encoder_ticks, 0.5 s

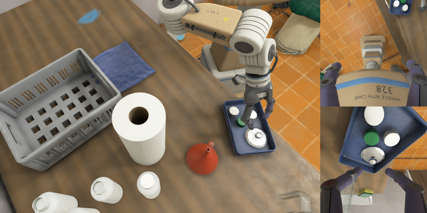R joints 75 30 -66 83 -76 -26 18, 544 -197 86, 44 20 -87, -41 91 1, 44, tips 0 -30 146, 0 31 146. L joints 163 -19 -121 70 -50 84 -79, 283 -27 389, 0 0 -100, 0 -100 0, 126, tips 0 75 146, 0 -74 147. Torso joints 658. Camera 745 -533 696, -45 7 -89, 18 98 -2
2904,2392,1300,2996,1178,1750,2254,44,0,-30,146,0,31,146,3908,1832,672,2840,1481,2998,1151,126,0,75,146,0,-74,147,658

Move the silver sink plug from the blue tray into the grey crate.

2885,2362,1251,2905,1276,1756,2174,26,0,-20,144,0,19,144,3909,1831,672,2839,1481,3000,1151,126,0,75,146,0,-74,147,658
